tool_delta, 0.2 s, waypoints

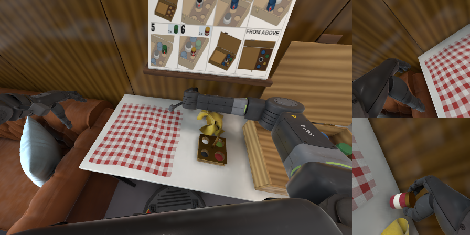R 102 512 513, 40 88 27, -24 -19 95, 36, tips 15 20 124, 24 72 126, 5 70 125, -10 41 57, -22 42 51. L -394 364 304, 2 99 17, -8 17 -98, 96, tips 15 12 123, 21 -106 124, 4 -106 125, -13 -107 122, -28 -104 102. Base. Camera 587, 0 79 61, 100 0 0

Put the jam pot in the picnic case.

R495489487500500500485t503539485i498478494m500482493r499501499l501499500 L500500500500500500500
